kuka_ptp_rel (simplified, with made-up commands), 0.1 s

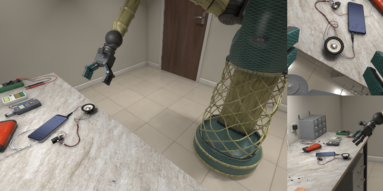R joints 127 46 16 90 127 3 -5, 923 -480 147, 70 19 -69, 26 -96 1, 112. Torso joints 637. Camera 1236 152 481, -60 -59 -53, -70 72 -1

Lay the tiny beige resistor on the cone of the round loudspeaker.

PTP_REL {A1 0.26, A2 -0.01, A3 -0.31, A4 0.25, A5 -0.04, A6 -0.48, A7 0.10}
